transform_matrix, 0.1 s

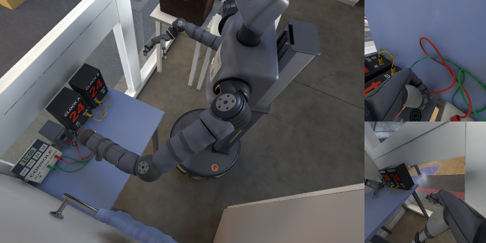R 416 -269 91, 6 81 -58, 100 -7 0, 96, tips 15 -12 123, 21 106 124, 4 106 125, -13 107 122, -28 104 102. L 701 292 41, 81 25 -54, 19 74 64, 0, tips 17 -36 125, 17 -51 126, 6 -45 63, -10 -42 57, -22 -42 51. Base. Camera 232 559 1052, -2 -42 -91, -99 -14 9
right matrix: 0.038 0.998 0.055 0.416 0.578 -0.067 0.813 -0.269 0.815 0.001 -0.580 0.091; gripper: 0.096; thumb: 0.015 -0.012 0.123; index: 0.021 0.106 0.124; middle: 0.004 0.106 0.125; ring: -0.013 0.107 0.122; little: -0.028 0.104 0.102
left matrix: -0.560 0.192 0.806 0.701 0.618 0.745 0.252 0.292 -0.552 0.639 -0.535 0.041; gripper: 0.000; thumb: 0.017 -0.036 0.125; index: 0.017 -0.051 0.126; middle: 0.006 -0.045 0.063; ring: -0.010 -0.042 0.057; little: -0.022 -0.042 0.051
base: 0.000 0.000 0.000

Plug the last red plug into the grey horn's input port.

right matrix: 0.039 0.998 0.055 0.416 0.578 -0.067 0.813 -0.269 0.815 0.000 -0.580 0.091
left matrix: -0.550 0.188 0.814 0.702 0.619 0.746 0.246 0.292 -0.561 0.639 -0.526 0.043; thumb: 0.017 -0.060 0.116; index: 0.020 -0.029 0.116; ring: -0.011 -0.043 0.056
